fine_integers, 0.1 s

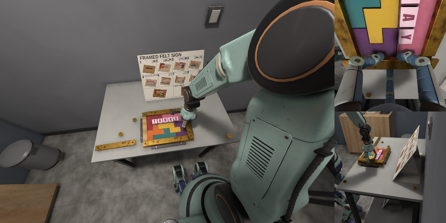R 335 46 52, 0 0 -100, 86 -51 0, 36, tips 0 -24 146, 22 12 146, -26 14 147. Base. Camera 44 200 656, 52 -7 -85, -14 -99 0
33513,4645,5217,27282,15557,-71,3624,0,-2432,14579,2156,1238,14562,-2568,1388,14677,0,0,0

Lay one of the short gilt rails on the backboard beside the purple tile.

33545,4438,5016,27288,15559,-68,2149,0,-2008,14433,1654,936,14360,-1560,884,14374,-4,12,-1
